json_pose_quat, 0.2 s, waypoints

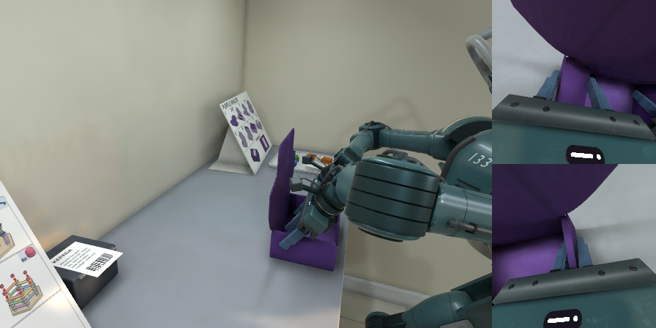R 470 -119 21, 55 3 -84, 4 -100 -1, 14. L 462 86 57, 57 -9 -81, 3 -99 13, 54. Base. Camera 357 757 480, 29 -89 -35, -94 -33 5
{"right": {"position": [0.470, -0.119, 0.021], "rotation": [0.009, -0.958, -0.020, -0.286], "gripper": 0.014}, "left": {"position": [0.462, 0.086, 0.057], "rotation": [0.058, 0.952, 0.034, 0.299], "gripper": 0.054}, "base": [0.000, 0.000, 0.000]}

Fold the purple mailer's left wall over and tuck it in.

{"right": {"position": [0.472, -0.120, 0.007], "rotation": [0.005, -0.955, -0.018, -0.298]}, "left": {"position": [0.463, 0.086, 0.056], "rotation": [0.059, 0.952, 0.034, 0.298]}}
